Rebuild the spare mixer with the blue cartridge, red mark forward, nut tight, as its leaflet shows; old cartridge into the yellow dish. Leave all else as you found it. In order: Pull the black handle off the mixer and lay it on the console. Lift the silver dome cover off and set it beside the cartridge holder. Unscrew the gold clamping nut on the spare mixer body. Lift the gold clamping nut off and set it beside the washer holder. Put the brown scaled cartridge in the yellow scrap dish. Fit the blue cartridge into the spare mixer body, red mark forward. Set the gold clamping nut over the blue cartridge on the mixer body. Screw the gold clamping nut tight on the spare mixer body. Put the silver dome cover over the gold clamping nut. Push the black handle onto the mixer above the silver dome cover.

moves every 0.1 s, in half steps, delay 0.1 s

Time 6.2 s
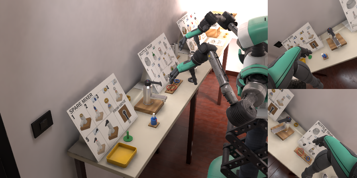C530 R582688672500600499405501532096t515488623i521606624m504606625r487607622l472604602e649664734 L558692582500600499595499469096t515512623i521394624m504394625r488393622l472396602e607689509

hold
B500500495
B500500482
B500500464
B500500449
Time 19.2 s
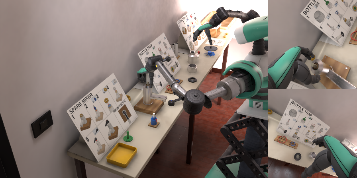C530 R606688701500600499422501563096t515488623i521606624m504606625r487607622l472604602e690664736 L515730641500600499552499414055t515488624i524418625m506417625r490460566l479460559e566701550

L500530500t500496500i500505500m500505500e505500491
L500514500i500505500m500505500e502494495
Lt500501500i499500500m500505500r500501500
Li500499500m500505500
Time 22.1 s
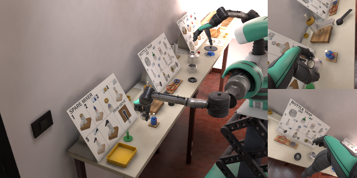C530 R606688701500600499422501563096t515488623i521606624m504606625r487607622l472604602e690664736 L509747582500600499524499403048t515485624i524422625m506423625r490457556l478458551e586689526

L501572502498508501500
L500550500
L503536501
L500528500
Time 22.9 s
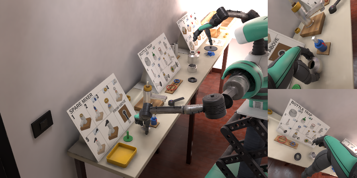C530 R606688701500600499422501563096t515488623i521606624m504606625r487607622l472604602e690664736 L509764582499600499519499402048t515485624i524422625m506423625r490457556l478458551e583692528

hold
Lt501492499i499504499m500503499
Lt501500500i500500501m500501500
Lt500501500i500499500m500499500
Lt500501500i500498500m500498500
Lt500501500i500497500m500497500
Lt500502500i500496500m500497500
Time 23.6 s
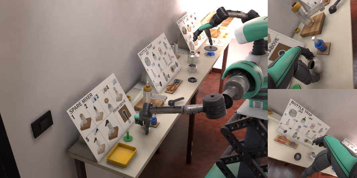C530 R606688701500600499422501563096t515488623i521606624m504606625r487607622l472604602e690664736 L509764582499600499519499402053t515488624i524420625m506421625r490457556l478458551e583692528

Lt500504500i500495500m500495500
Lt500504500i500494500
Lm500496500
Lt500503500
L500488500t500504500i500494500m500494500r500502504l500501503
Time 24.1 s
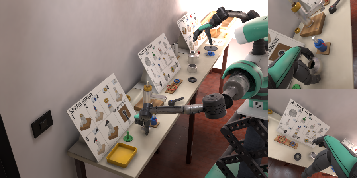C530 R606688701500600499422501563096t515488623i521606624m504606625r487607622l472604602e690664736 L509764582499600499519499402061t515492624i524416625m506417625r490457556l478458551e583692528

L501462502500502500500m500494501r500501504
L501430502500510500500t500496500i500503500m500501500r500502509l501503508
L502404499500522500500t500489500i500509500m500507500r500501506l501502505
L500390500500530500500t500496500i500505500m500505500r500501505l501501505
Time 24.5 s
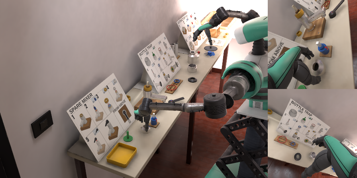C530 R606688701500600499422501563096t515488623i521606624m504606625r487607622l472604602e690664736 L509752582499600499512499401059t515490624i524416625m506416625r490459564l478461558e584691527

L500388504500536500500t500496500i500502500l501500501
L502394514499538498500t500502500i500499500l500500501
L504402529499538498500
L506416548500540500500
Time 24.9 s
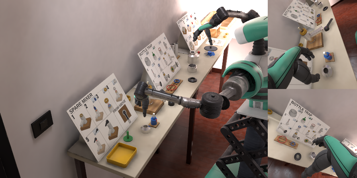C530 R606688701500600499422501563096t515488623i521606624m504606625r487607622l472604602e690664736 L509728586499600500483499402056t515488624i524417625m506418625r490460566l478461559e578694532

L508430567500540500500e447512562
L510446585499540498500e445504573
L513460600500538500500
L513474606498536501500
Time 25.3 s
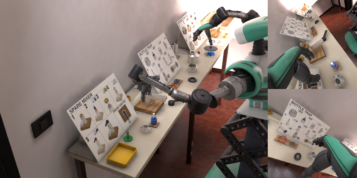C530 R606688701500600499422501563096t515488623i521606624m504606625r487607622l472604602e690664736 L511718601499600500459500409056t515489624i524417625m506418625r490460566l478461560e567696547

L514478608498534501500
L515480610500534500500
L515482610500536500500
L513486606500536500500
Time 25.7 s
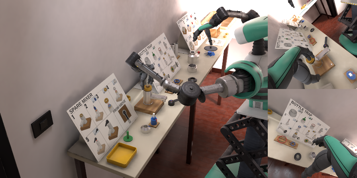C530 R606688701500600499422501563096t515488623i521606624m504606625r487607622l472604602e690664736 L513714624499600500437499422056t515489624i524417625m506418625r490460566l478461560e559695566

L513496602500536500500
L512520578500536500500
L507552545501534502500
L501568517501524502500t500498500i500501500m500501500
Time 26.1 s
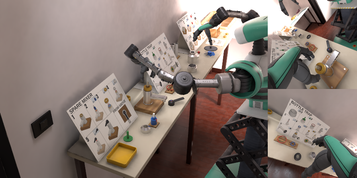C530 R606688701500600499422501563096t515488623i521606624m504606625r487607622l472604602e690664736 L515718640499600500419499441056t515489624i524417625m506418625r490460566l478461560e557694584

L499568503t500493499i500504500m500503499r500500499l501500499
L500558500500502500500t500495500i500505500m500505500r500500501l501500500e501520488
L502546499t500495500i500505500m500505500r500500501
L500530500t500497500i500505500m500504500
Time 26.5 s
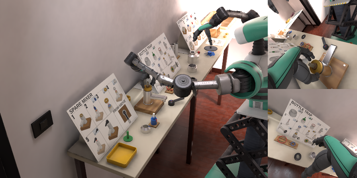C530 R606688701500600499422501563096t515488623i521606624m504606625r487607622l472604602e690664736 L515732641499600500416499445046t515484624i524423625m506423625r490460566l479461559e557699584

L500514500t500501500i500505500m500505500
Li500505500m500505500
Lt500496500i499501500m500501500r500500499
L499500498t500488499i499502500m500502499r500500497l500500498
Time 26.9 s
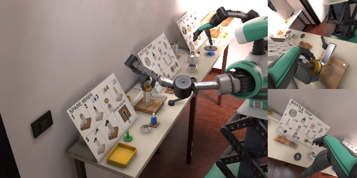C530 R606688701500600499422501563096t515488623i521606624m504606625r487607622l472604602e690664736 L515732641499600500416499445044t515484624i524425625m506425625r490460566l479461559e557700583

Lt501483497i499504499m500504498l501500497
Lt501485498i499506499r500500497
L500500500500476500500t501485498i499508499m500508499r500500497l501499497
L498500501500432500500t501486498r500500497
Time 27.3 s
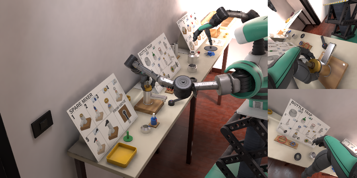C530 R606688701500600499422501563096t515488623i521606624m504606625r487607622l472604602e690664736 L515733641499600500420499440042t515482624i524425625m506424625r490460562l479461556e557700581

L498500501502398499500r500500497l500500498
L497500499502386499500m500507498r500499497l500500498e526508378
L497500499502384499500
L497500499502384499500r500499497l500499498
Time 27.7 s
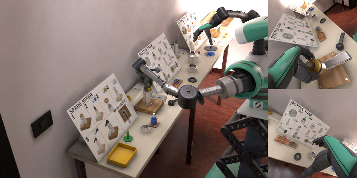C530 R606688701500600499422501563096t515488623i521606624m504606625r487607622l472604602e690664736 L515733641499600498483498401042t516481624i524424626m506425625r490459559l479460553e562702559

L497500497502386499500
L497500497502388499500
L497500497500390500500r500499499l500499499
L497502497500388500500
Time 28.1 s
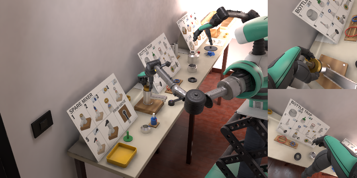C530 R606688701500600499422501563096t515488623i521606624m504606625r487607622l472604602e690664736 L515732641501600498567498426042t516481624i524424626m506425625r490458557l478459552e566700549

L497502497500386500500
L498502496500384500500r499499499e477502550
L498502496500384500500
L497500497500384500500
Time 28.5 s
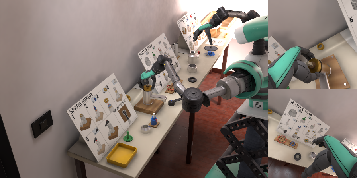C530 R606688701500600499422501563096t515488623i521606624m504606625r487607622l472604602e690664736 L515732641501600500599499488042t516482624i524425626m506425625r490458556l478459551e563701557

L498500496497392499500
L499502498497410499500e481502583
L501502497497424499500e486474566
L501502497499428498500e490432551
